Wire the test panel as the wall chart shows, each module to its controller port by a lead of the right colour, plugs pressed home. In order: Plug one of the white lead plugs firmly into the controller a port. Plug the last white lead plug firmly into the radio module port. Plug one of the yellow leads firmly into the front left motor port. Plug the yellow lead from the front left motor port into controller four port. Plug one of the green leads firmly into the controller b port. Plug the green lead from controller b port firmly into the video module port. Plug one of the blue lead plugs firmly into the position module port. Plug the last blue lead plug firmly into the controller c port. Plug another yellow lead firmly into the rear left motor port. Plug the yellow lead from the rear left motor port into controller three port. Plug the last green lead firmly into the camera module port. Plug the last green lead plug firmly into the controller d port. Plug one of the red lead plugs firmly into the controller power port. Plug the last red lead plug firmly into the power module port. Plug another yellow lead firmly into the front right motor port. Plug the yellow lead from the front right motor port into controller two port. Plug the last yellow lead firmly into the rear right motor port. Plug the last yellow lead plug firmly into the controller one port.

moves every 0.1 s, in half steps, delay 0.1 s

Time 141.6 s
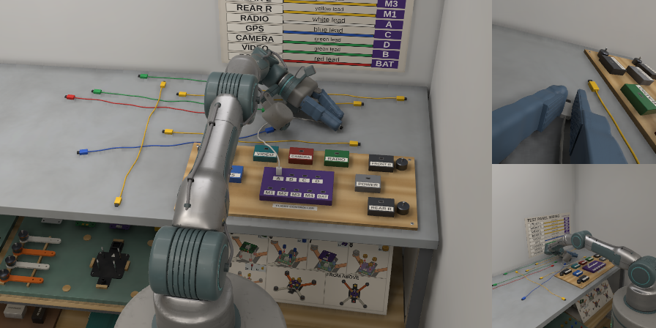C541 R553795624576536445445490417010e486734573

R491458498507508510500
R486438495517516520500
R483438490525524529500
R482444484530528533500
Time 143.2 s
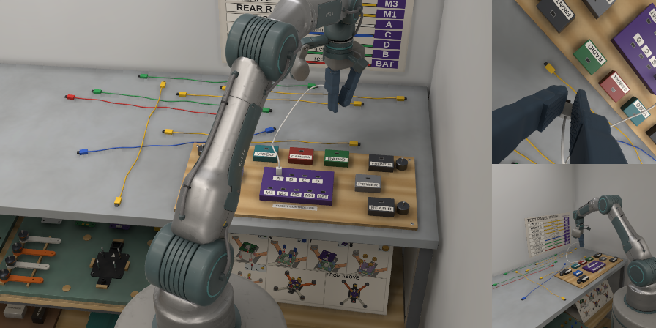C541 R546770607496600491407493464010e502679535

R503506452538534509500
R504524445528536506500
R503544440516536502500
R499558452506528499500
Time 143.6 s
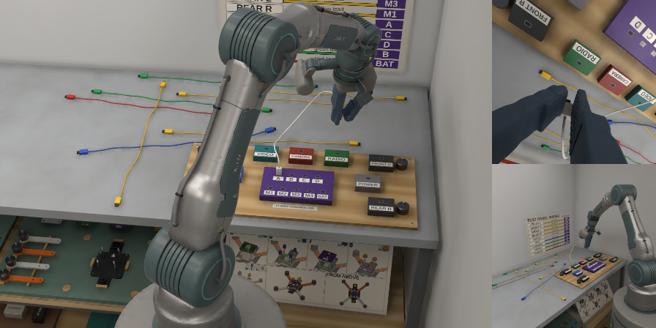C541 R547772597491598520401493487010e500668517

R493562472500516500500
R491554488
R492538494500502500500
R494518495
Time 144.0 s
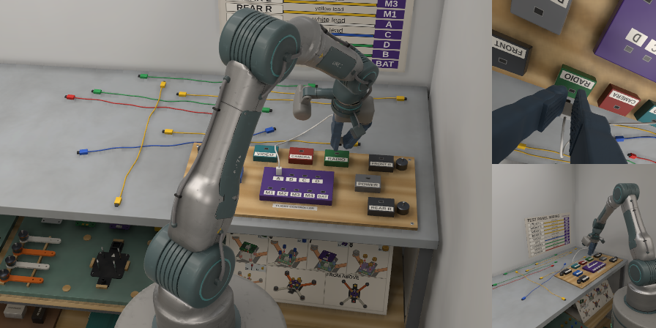C541 R546785591493597523400493501010e501668516

R497504498
hold
hold
hold
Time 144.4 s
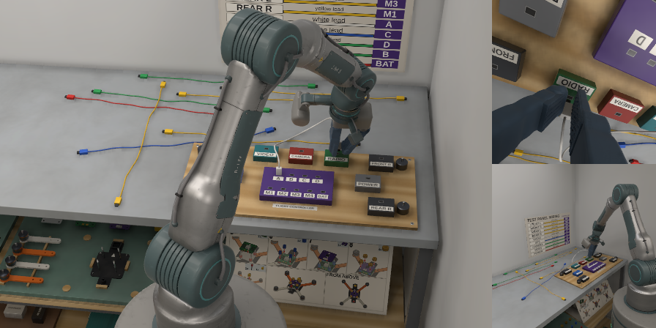C541 R546788591494597524400493501010e501668517

R496502499
R494506501
R496508499
R497506498
R497506498
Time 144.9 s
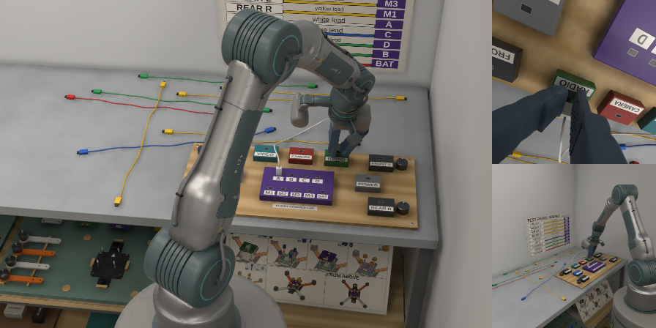C541 R545790591494597524400493501010e501669518

R497506498
R497504498498498499500
hold
hold
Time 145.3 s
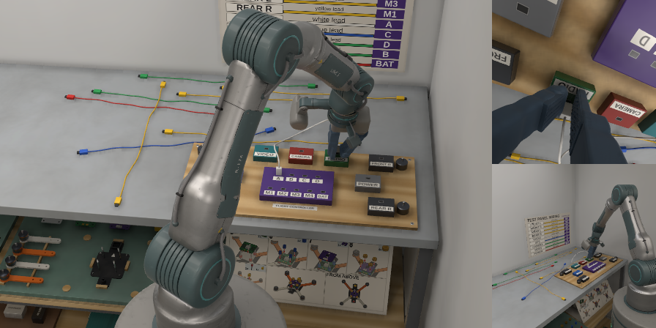C541 R545791591494597524400494501010e502669518

R498502499499500502500
R498502499496500502500
R498502499492500501500
hold
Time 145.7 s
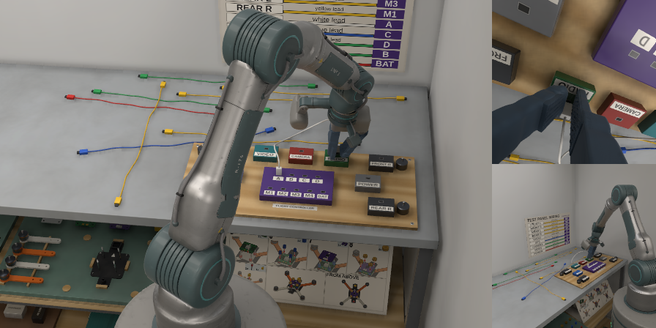C541 R545791591494597522400493500010e502669518

R498504499497500500500
hold
hold
R497504498499494502500
R497506498499490502500
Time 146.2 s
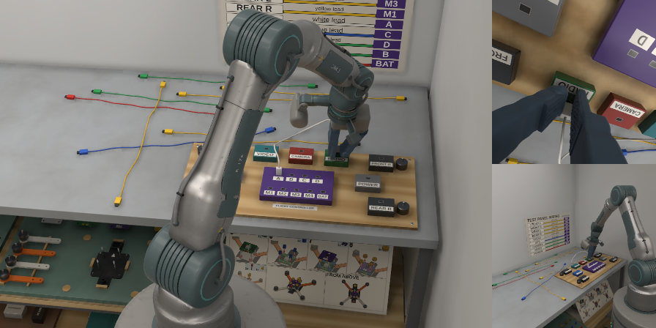C541 R545791591494598519400493501010e502670519

R497506498500502500500
R496508499500516500500
R497508498497510500500
R497506498499496502500
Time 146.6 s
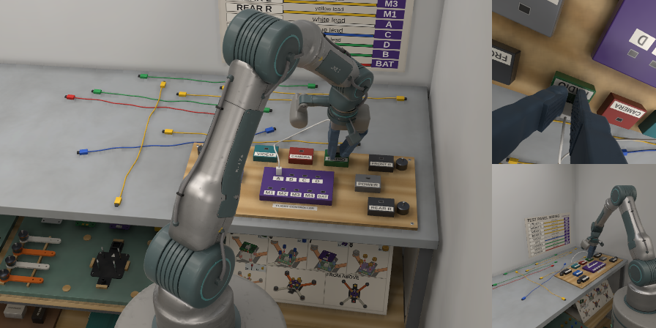C541 R545791591494598520400494503010e502670519

R497502498
R498498499500496500511
R498496499
hold
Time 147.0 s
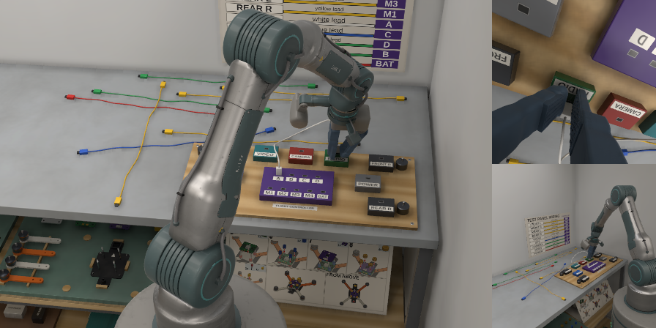C541 R545791591494598519400493501011e502670519

hold
hold
R497496498
R494496498497500500500
R494494498487502500500
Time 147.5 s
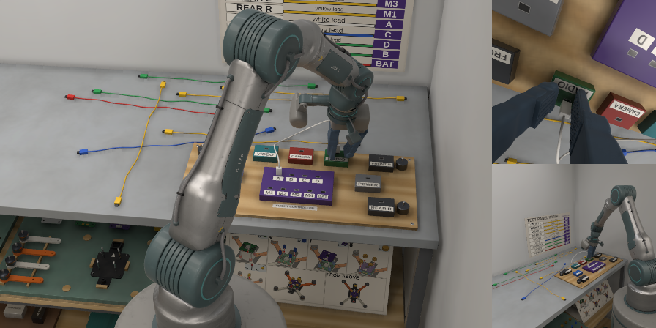C541 R545791591494598519400493501021e502670519

R496494499474506501500
R498494499467508500500
R500492500466508502500
R498492499466506502500
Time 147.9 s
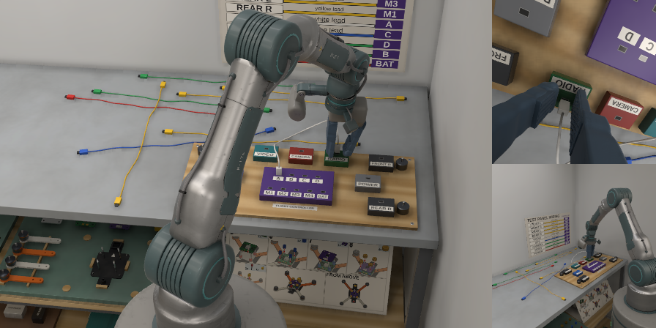C541 R544790591493600500400493506021e502673525

R498494499468506499500
R501496498480504500500
hold
R502496497500500500500
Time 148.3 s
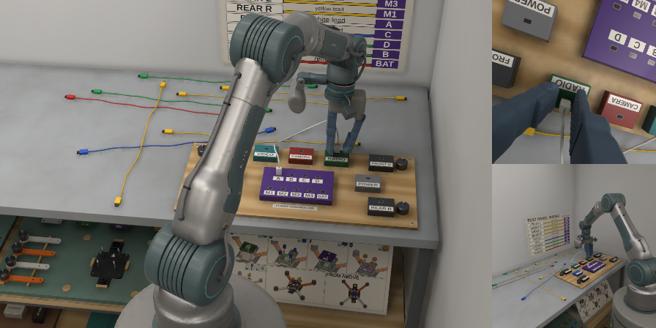C541 R545789591493598482401494511021e504679533

hold
R498498499500500500479
hold
hold
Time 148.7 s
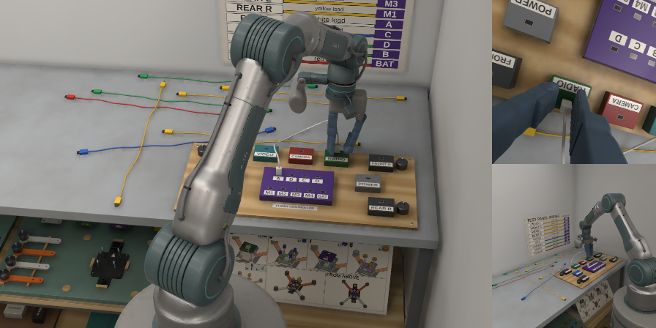C541 R545789591493598482401494511020e504679533

hold
hold
hold
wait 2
R498498496513500500500
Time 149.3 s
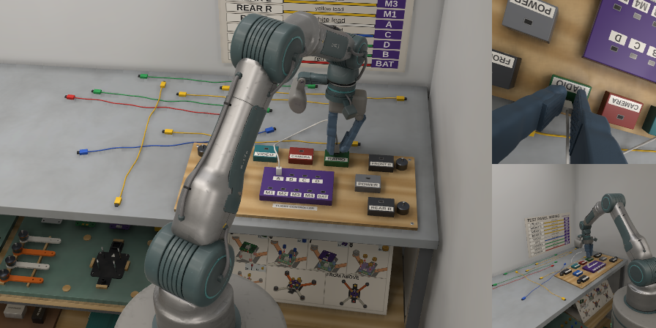C541 R545789591492598482401494511011e504680533

R499500494526500499500
R498502493527500498500
R498502493522500497500
R498504496
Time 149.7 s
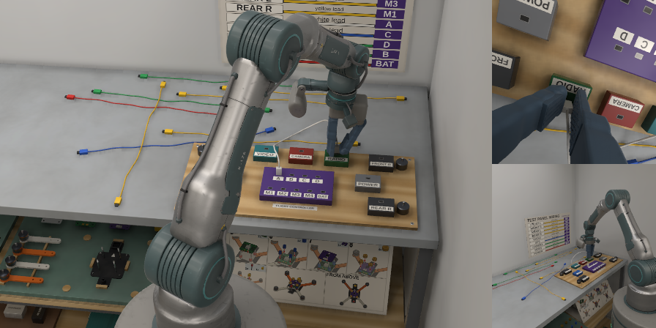C541 R545790591494600498401494510011e503675527

R498506496500500500500
R498512496493500502500
R496520495
R495526494496500502500
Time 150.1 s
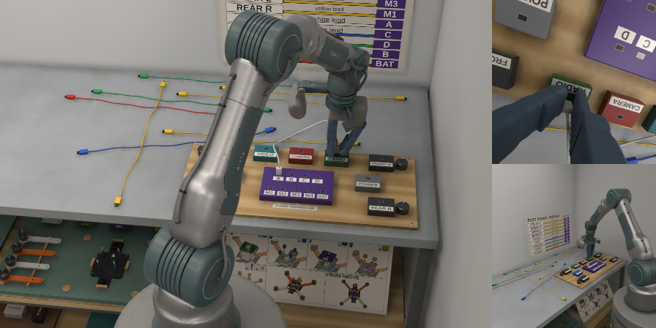C541 R545790591494600500401494510011e502674526

R495532494
R493532492495498504500
hold
hold
R493522492
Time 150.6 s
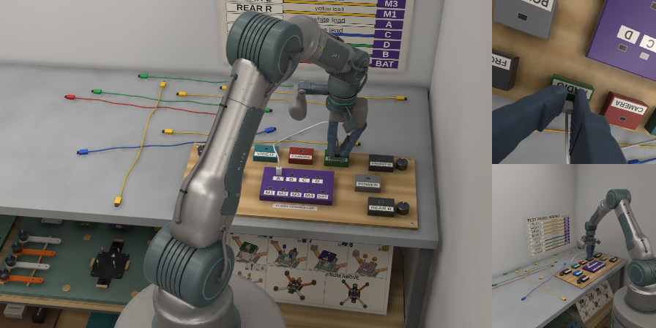C541 R545791591494600500401494510011e503674526

R495512494499500502500
R498500496500500500510
R498498499500500500508
hold
hold
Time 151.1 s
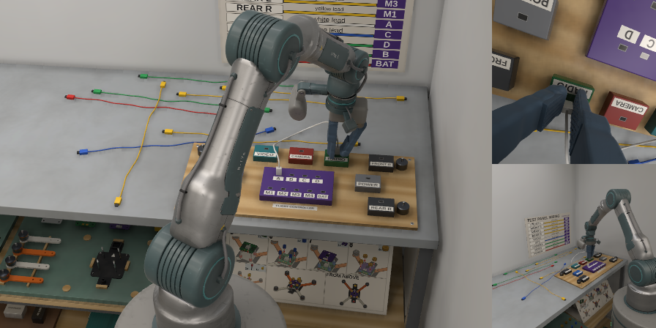C541 R545791591494600500401494510017e503674526

R498496496
R498494496
R497488498
R497472498
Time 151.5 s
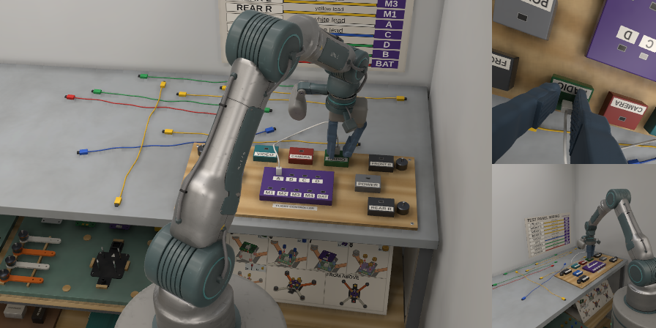C541 R545791591494600500401494510019e503674526

R496450499
R488424496
R472408494
R441412485
